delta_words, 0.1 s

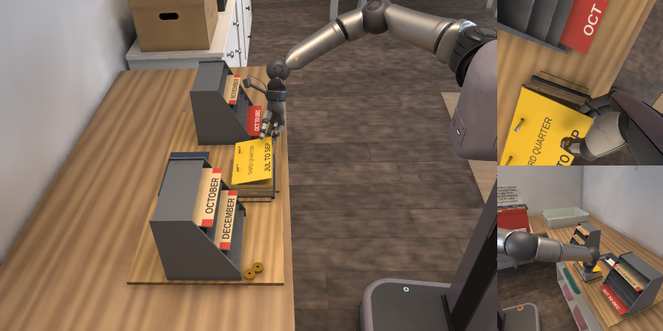R 4 707 972, -41 47 -78, 35 87 35, 22, tips 11 20 105, 21 56 106, 5 55 107, -8 32 49. Base. Camera 1561, -4 64 77, 100 6 0

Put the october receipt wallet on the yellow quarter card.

R right 5 up 2 away 9 close 11t501507500i499495500m500496499r500502507
